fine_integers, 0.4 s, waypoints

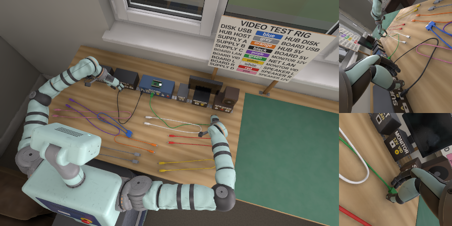R 566 -484 774, 2 -15 -99, 99 16 0, 24, tips 12 21 104, 20 58 105, 6 57 105. L 609 79 850, 6 0 -100, 0 100 0, 21, tips 13 -22 104, 20 -55 105, 6 -56 105. Base. Camera 174 -351 1792, 36 11 -93, 26 -97 -1
56602,-48370,77408,19620,23053,-1494,2412,1249,2099,10450,1978,5814,10516,552,5729,10524,60886,7861,85005,-2,30806,-47,2064,1252,-2241,10412,2039,-5544,10528,559,-5585,10510,0,0,0

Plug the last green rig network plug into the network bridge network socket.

56640,-48572,77404,19627,23049,-1494,1856,1249,2599,10449,1979,5414,10516,552,5229,10524,60877,7882,85009,-2,30807,-54,2070,1254,-2250,10431,2055,-5611,10521,560,-5630,10512,-9,1,0
